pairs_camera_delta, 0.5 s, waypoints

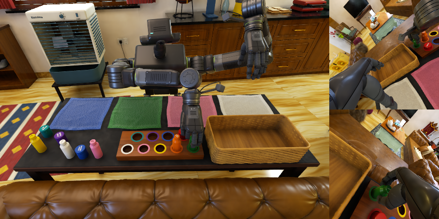R 110 111 635, 2 77 64, 0 64 -77, 24, tips 15 25 125, 23 64 125, 6 65 125, -10 43 56, -22 42 51. L 318 -161 678, 2 77 64, -1 -64 77, 96, tips 15 12 123, 21 -106 124, 4 -106 125, -13 -107 122, -28 -104 102. Base. Camera 572, -2 -77 -64

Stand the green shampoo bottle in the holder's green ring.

R: position x=+0 y=+8 z=+7 grip=-15 thumb thumb_x=+0 thumb_y=+16 thumb_z=-4 index index_x=-1 index_y=-8 index_z=-2 middle middle_x=+0 middle_y=-7 middle_z=-2 ring ring_x=+0 ring_y=+0 ring_z=+0 little little_x=+0 little_y=+0 little_z=+0 | L: position x=+0 y=+0 z=+0 | base forward=+0 left=+0 turn_left=+0.0
